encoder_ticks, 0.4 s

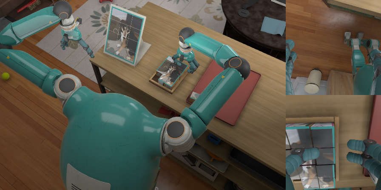R joints 124 52 -96 92 -77 77 -17, 538 -102 62, 0 -4 -100, -16 -99 4, 42, tips 0 -30 129, 12 29 131, -12 29 131. L joints 122 117 -63 131 -55 104 -42, 307 346 244, 0 0 -100, 0 -100 0, 126, tips 0 75 145, 12 -74 147, -12 -74 147. Torso joints 387. Base. Camera -295 -320 1191, 45 26 -85, 43 -90 -5
3463,2639,953,3098,1176,2921,1852,42,0,-30,129,12,29,131,-12,29,131,3440,3375,1327,3542,1418,3234,1573,126,0,75,145,12,-74,147,-12,-74,147,387,0,0,2048

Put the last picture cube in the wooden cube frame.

3481,2821,934,3345,1156,2892,1863,42,0,-30,129,12,29,131,-12,29,131,3439,3375,1326,3543,1417,3234,1574,126,0,75,145,12,-74,147,-12,-74,147,387,0,0,2048
